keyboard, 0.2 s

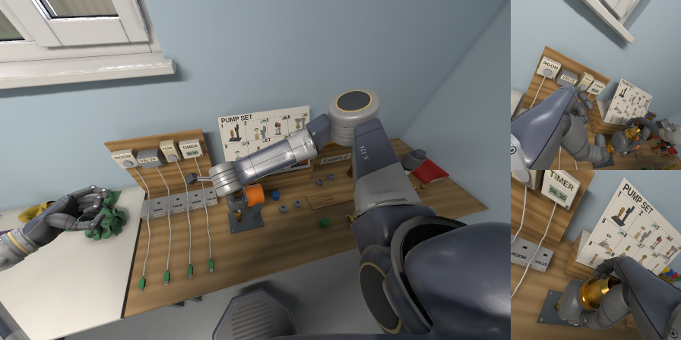R -78 517 357, 0 100 0, 3 0 100, 72, tips 15 3 124, 24 90 126, 7 90 125, -10 40 65, -22 39 59. L -374 389 218, 90 30 31, 33 0 -94, 30, tips 16 -16 107, 16 -78 107, 6 -44 74, -10 -40 66, -22 -39 59. Base. Head -14 49. Camera 789, 0 75 66, 100 0 0

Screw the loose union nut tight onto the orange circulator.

R> q18
